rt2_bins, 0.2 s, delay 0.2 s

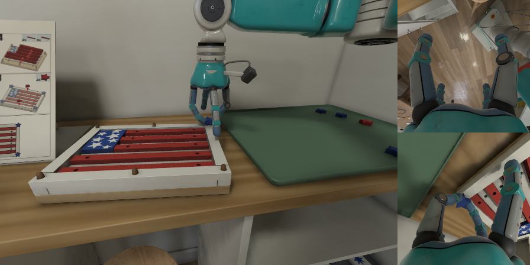R 452 -323 59, 1 0 -100, 51 86 0, 11, tips 0 -12 122, 84 0 117, 0 13 122, -85 0 117. L 332 248 203, 0 0 -100, 0 -100 0, 126, tips 0 73 123, 73 0 123, 0 -73 123, -73 0 123. Base. Head -38 24. Camera 150 -57 203, 72 -56 -41, -62 -79 0

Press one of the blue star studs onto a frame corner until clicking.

0 129 128 124 128 128 128 254 128 129 127 126 128 129 128 127 126 129 128 128 128 128 128 128 128 128 0 128 128 128 128 128 128 128 128 128 128 128 128 128 128 128 128 128
